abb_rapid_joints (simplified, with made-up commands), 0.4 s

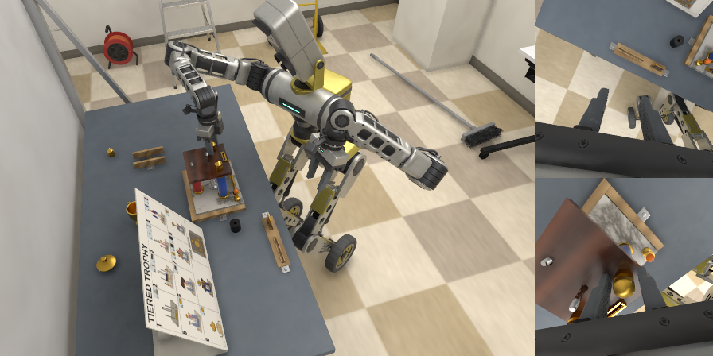R joints 118 44 -100 119 -69 89 135, 356 -147 164, 1 0 -100, -89 -46 0, 36. L joints 120 73 -73 120 -67 109 37, 333 287 293, 28 -9 -95, -29 -96 0, 42. Torso joints 275. Base. Camera 943 733 1106, -47 -49 -73, -69 72 -4
T_ROB_R: MoveAbsJ [117.8,44.3,-100.2,119.2,-68.6,89.0,135.3], v10, fine, tool0;
T_ROB_R: g_MoveTo 36.3;
T_ROB_L: MoveAbsJ [120.1,72.6,-73.1,120.0,-67.2,109.3,36.9], v10, fine, tool0;
T_ROB_L: g_MoveTo 42.0;
Set_torso [274.6];
Set_base [0.0,0.0,0.0];

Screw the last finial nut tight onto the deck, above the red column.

T_ROB_R: MoveAbsJ [121.2,45.4,-97.6,115.1,-65.1,95.1,131.2], v150, fine, tool0;
T_ROB_L: MoveAbsJ [120.1,72.5,-73.1,119.9,-67.2,109.3,36.9], v10, fine, tool0;
